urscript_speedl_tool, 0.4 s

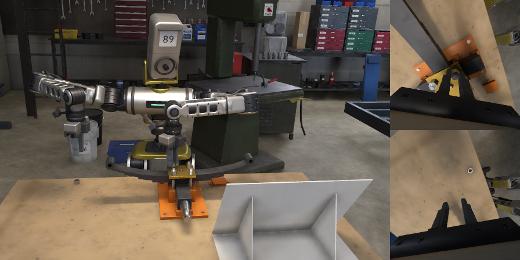R -415 538 1265, 0 100 0, 13 0 99, 30. L -67 581 1281, 0 100 0, 56 0 83, 18. Base. Camera 720, 1 33 94, 100 -3 0

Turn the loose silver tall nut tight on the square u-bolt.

speedl(in_tool([0.000, 0.000, 0.000, 0.00, 0.00, 0.00]), a=5) # right
rq_move(185) # right
speedl(in_tool([0.000, 0.001, 0.000, 0.00, 0.00, 1.61]), a=5) # left
rq_move(255) # left
set_base([0.000, 0.000, 0.000])
